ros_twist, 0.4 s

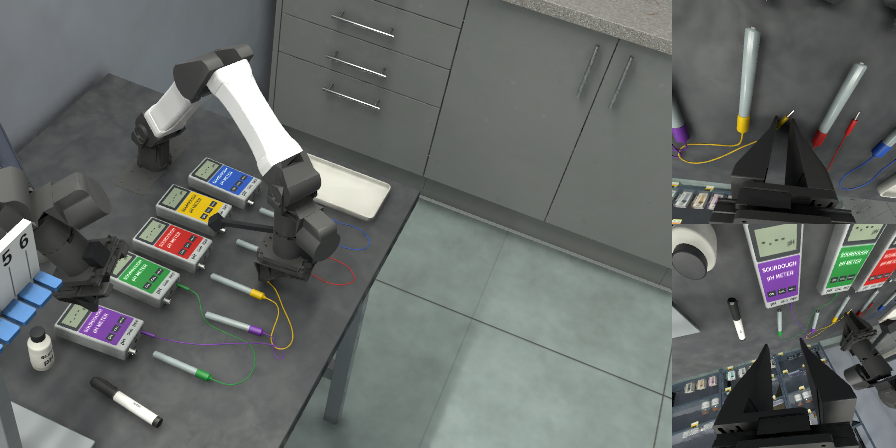R 235 -147 145, 47 27 -84, -19 96 19, 40. L 396 128 12, 3 3 -100, -6 100 2, 18. Camera 802 -850 1215, -20 68 -71, 91 39 12

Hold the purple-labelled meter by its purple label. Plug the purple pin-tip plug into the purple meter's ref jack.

right_twist: {linear: {x: 0.000, y: 0.000, z: 0.000}, angular: {x: 0.00, y: 0.00, z: 0.00}}
right_gripper: {position: 0.040}
left_twist: {linear: {x: -0.010, y: 0.006, z: 0.008}, angular: {x: 0.02, y: 0.05, z: -0.01}}
left_gripper: {position: 0.018}
